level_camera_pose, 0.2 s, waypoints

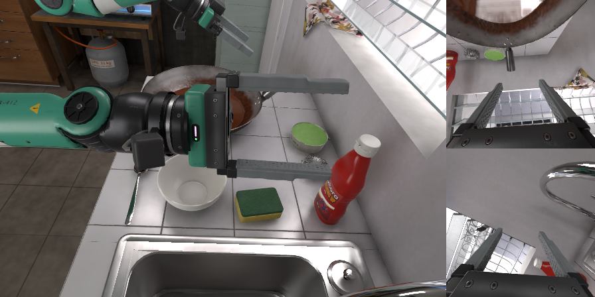R 114 164 197, 98 -12 -14, 7 94 -33, 80. L 82 286 689, 84 54 5, -5 0 100, 80. Base. Camera 513, 5 70 71, 100 -7 0
R529541299598488486507594467080 L520571422584554505495500600080 B500500500

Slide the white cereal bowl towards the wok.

R526539316596481522529562427080
